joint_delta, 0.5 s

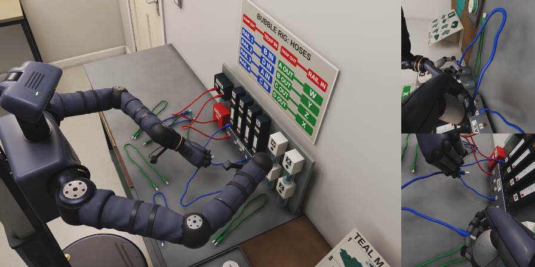R joints 85 50 -85 69 108 -78 -42, 581 -316 101, -25 -14 -96, 45 86 -25, 0, tips 18 36 106, 19 56 108, 7 45 62, -10 43 56, -22 41 51. L joints 72 8 -83 98 29 -59 -5, 553 -151 124, 73 5 -68, -6 100 0, 1, tips 15 -35 124, 16 -57 125, 7 -45 63, -10 -43 56, -22 -41 51. Torso joints 674. Base. Camera 48 -873 1157, 39 59 -71, 84 -55 0

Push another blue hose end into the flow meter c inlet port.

R507488500483498488501500t502514492i503486491m500500500r500500499l501500501 L562505482290782719193499t502478491i504521490m500500500r500500500l500500500 B500500500
